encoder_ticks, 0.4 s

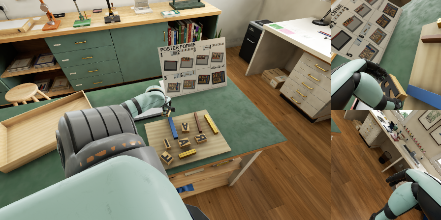R joints 25 33 -10 133 81 -140 89, 413 -224 1061, 0 0 -100, 100 0 0, 81, tips 13 -10 103, 18 89 104, 3 90 105. L joints -20 44 16 104 45 -72 62, 305 566 869, 0 -1 -100, -73 -68 1, 46, tips 13 -9 104, 18 -67 105, 3 -68 105. Torso joints 345. Base. Head 61 46. Camera 48 72 1475, 31 61 -73, 88 -48 -3
2329,2423,1938,3561,2966,455,3064,81,13,-10,103,18,89,104,3,90,105,1823,2554,2232,3231,2559,1229,2751,46,13,-9,104,18,-67,105,3,-68,105,345,0,0,2048,2746,2573

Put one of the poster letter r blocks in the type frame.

2329,2423,1937,3560,2966,455,3064,81,13,-10,103,18,89,104,3,90,105,1863,2561,2326,3057,2530,1196,2845,31,14,-21,103,18,-59,104,3,-63,104,345,0,0,2048,2745,2573
